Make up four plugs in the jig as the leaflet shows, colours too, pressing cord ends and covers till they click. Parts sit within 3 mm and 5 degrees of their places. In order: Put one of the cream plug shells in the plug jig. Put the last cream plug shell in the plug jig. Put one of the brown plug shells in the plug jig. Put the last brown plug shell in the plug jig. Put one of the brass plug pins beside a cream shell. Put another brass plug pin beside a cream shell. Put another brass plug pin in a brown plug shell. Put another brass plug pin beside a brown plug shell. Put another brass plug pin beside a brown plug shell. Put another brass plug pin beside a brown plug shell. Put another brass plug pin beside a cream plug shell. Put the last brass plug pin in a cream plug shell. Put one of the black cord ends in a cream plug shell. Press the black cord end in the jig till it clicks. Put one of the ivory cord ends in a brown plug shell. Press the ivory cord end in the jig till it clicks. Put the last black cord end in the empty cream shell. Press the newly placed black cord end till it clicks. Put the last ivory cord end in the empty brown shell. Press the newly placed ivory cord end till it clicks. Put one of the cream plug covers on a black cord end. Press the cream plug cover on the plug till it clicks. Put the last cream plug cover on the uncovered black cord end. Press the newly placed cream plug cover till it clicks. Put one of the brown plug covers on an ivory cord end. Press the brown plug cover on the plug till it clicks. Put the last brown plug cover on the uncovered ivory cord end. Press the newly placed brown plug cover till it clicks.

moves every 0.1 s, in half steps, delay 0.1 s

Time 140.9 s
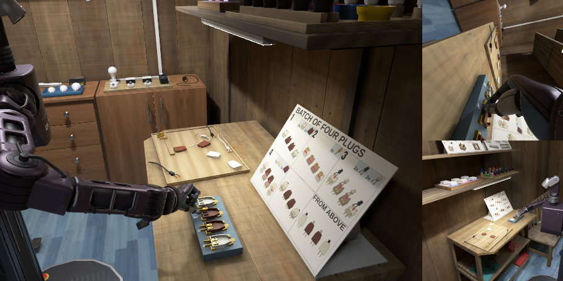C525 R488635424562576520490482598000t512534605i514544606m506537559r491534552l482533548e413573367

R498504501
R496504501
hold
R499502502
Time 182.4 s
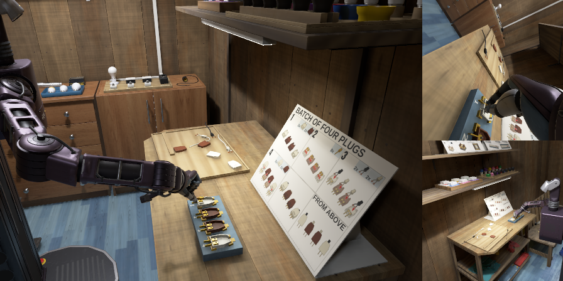C525 R486633435545588515494486599000t512533605i515543605m506537558r492534552l482533547e408577397

hold
R498498501498500501500
hold
R499498502
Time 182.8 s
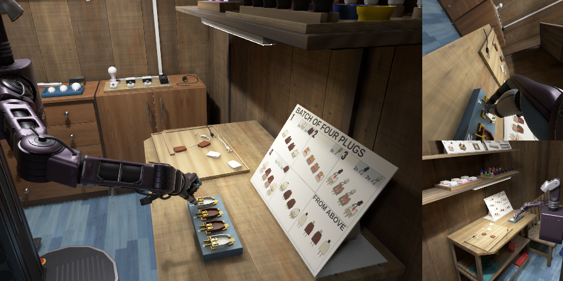C525 R486634435545588515494486599000t512533605i515543605m506537558r492534552l482533547e408578397

hold
hold
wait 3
R498500501501506498500
R498500501503510495500
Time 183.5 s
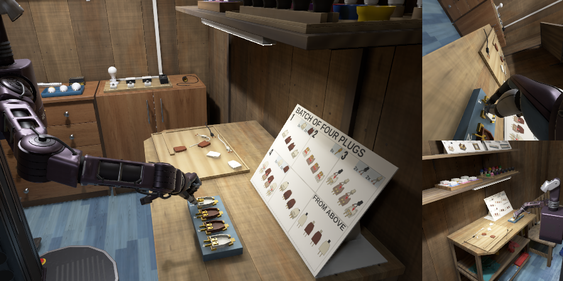C525 R486634435545588514495487599000t512533605i515543605m506537558r492534552l482533547e408578397

R499502502501508496500
R499502502
R499504502
R498506501
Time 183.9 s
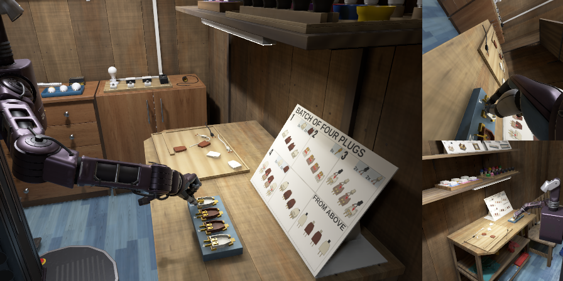C525 R486635435547587513499486599000t512533605i515543605m506537558r492534552l482533547e407577395

R496506501
R496504501
R496502501
R498502501
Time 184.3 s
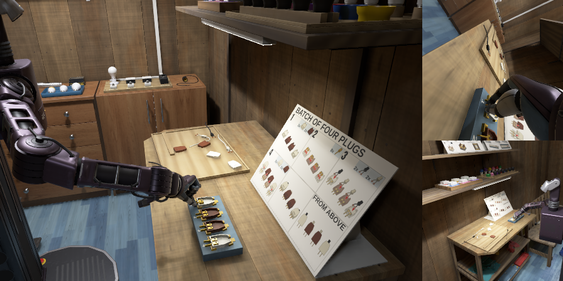C525 R486636435547587513499486599000t512533605i515543605m506537558r492534552l482533547e407578395

R498502501
R499502502
R501500502500500506500
R502498501497498511500
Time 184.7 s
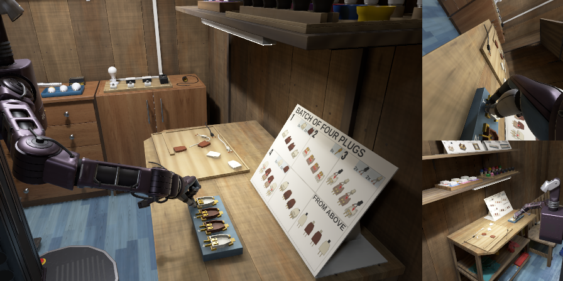C525 R486637435547587513499486599000t512533605i515543605m506537558r492534552l482533547e407578396

R503496503496498509500
R501498502
hold
hold
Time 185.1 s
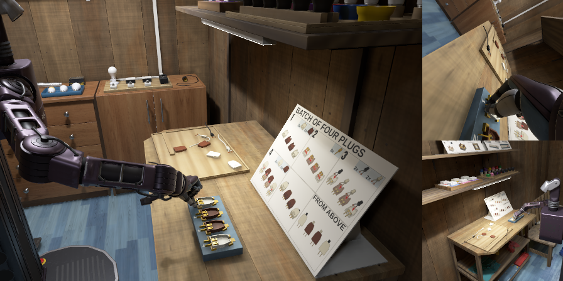C525 R486637435542590512499487599000t512533605i515543605m506537558r492534552l482533547e409579397

R498498501t501503499i500498499
Rt501500500i500501500
R500496500t500498500i500502500
R500496500t501496500i500505501
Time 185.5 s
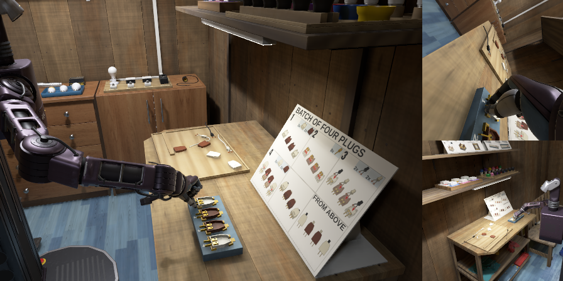C525 R486636435542590512499487599000t512532605i515543605m506537558r492534552l482533547e408578397

R498494501t500496500i499506501
hold
Rt500499500i499505500
Ri500504500
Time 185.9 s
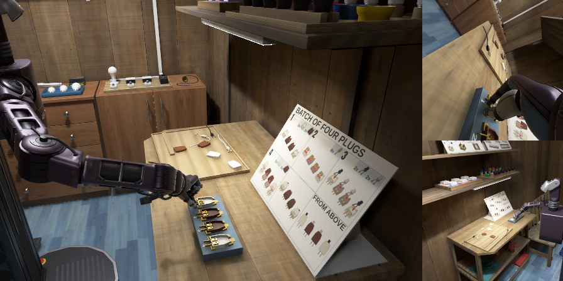C525 R486636435542590512499488599000t512528606i514545606m506537558r492534552l482533547e408578397

Ri500503500
Rt500501500i500504500m500500501r500500501l500500501
Rt500502500i499503500m500500502r500500502
Rt500500499i499507500m500500503
R500496500t500500499i499506500r500500502l500500501
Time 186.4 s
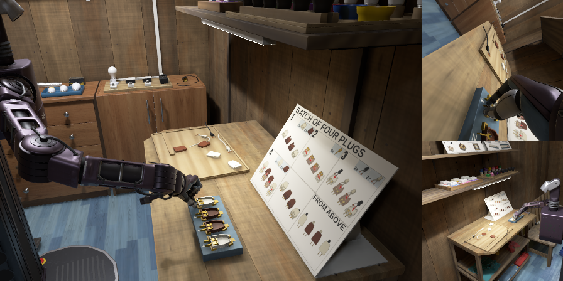C525 R486636435542590512499488599000t513529605i514545606m506537560r492534553l482533548e408578397

Ri499506500m500500502l500500501
Ri499505500l501500501
Ri499504500r500499501l501500501
Ri499504500
Ri500504500
Ri500504500
R499494502i500504500
R499488502i499504499
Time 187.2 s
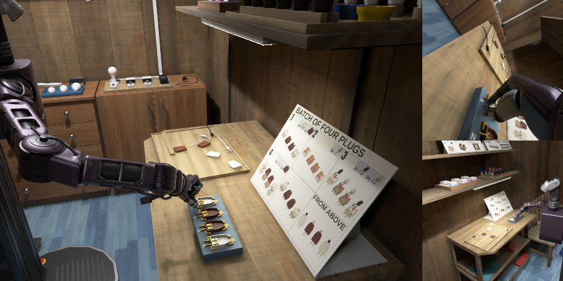C525 R486635434542590512499488599001t513529604i514547606m506537562r492533555l482533550e408578397

R498482501
R498480501i500501499
R499486502
hold
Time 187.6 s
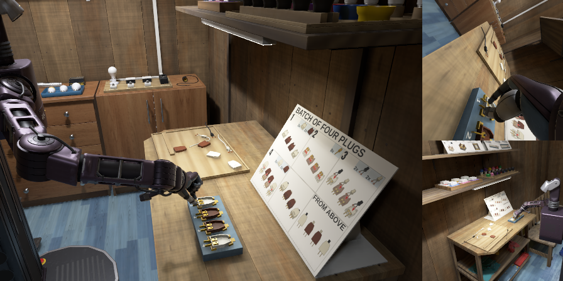C525 R486633434542590512499488599002t513529604i513550606m506537562r492533555l482533550e408577396

R499498502
hold
hold
R493482512503506505500t500495500i499505500
R485466531505512511500
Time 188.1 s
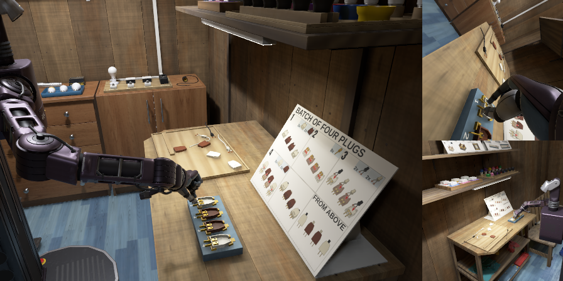C525 R486632435542590512499488599002t513529604i513550606m506537562r492533555l482533550e408577396

R472470559508524521500
R460488585512534528500
R454496601513542534500
R451498606510546537500
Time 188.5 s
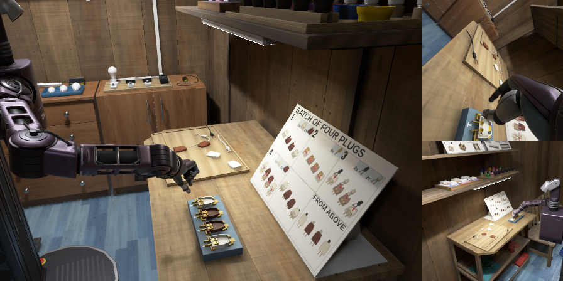C525 R481627445532594511516483597009t512524604i513554606m506537562r492533555l482533550e406574394

R451498606508546537500
R453498603505546536500e529498523
R456498599504544532500e535500530
R461500587501542529500
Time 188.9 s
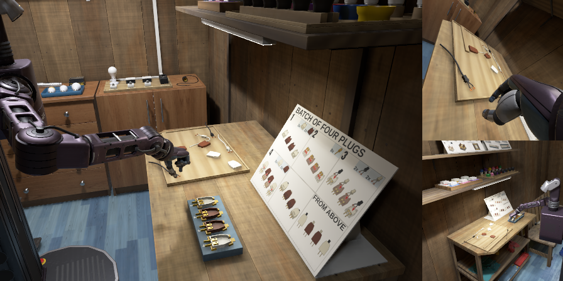C525 R471628466510599509550487586009t513524604i513554606m506537562r492533555l482533550e410573397

R469516570500534525500
R475530554499526519500
R483538531499514511500
R493536512499506504500
